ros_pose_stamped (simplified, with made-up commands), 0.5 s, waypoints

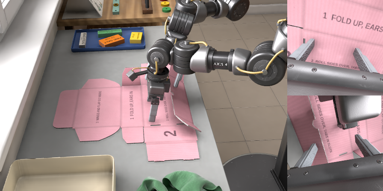R 465 -53 63, 34 21 -92, 94 -7 33, 97. L 515 41 16, 16 -1 -99, -8 -100 0, 100. Base. Camera 632 1035 775, -8 -81 -58, -99 11 -3
right_pose: {position: {x: 0.4649, y: -0.0528, z: 0.0633}, orientation: {x: 0.703, y: 0.682, z: 0.199, w: 0.044}}
right_gripper: {position: 0.0966}
left_pose: {position: {x: 0.5150, y: 0.0408, z: 0.0161}, orientation: {x: 0.996, y: -0.039, z: 0.079, w: 0.003}}
left_gripper: {position: 0.0997}
base: {forward: 0.0000, left: 0.0000, turn_left: 0.000}

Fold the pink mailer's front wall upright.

right_pose: {position: {x: 0.4787, y: -0.0548, z: 0.0431}, orientation: {x: 0.702, y: 0.682, z: 0.200, w: 0.047}}
right_gripper: {position: 0.0958}
left_pose: {position: {x: 0.5119, y: 0.0429, z: 0.0028}, orientation: {x: 0.996, y: -0.048, z: 0.072, w: 0.001}}
left_gripper: {position: 0.1001}
base: {forward: -0.0001, left: 0.0000, turn_left: 0.000}
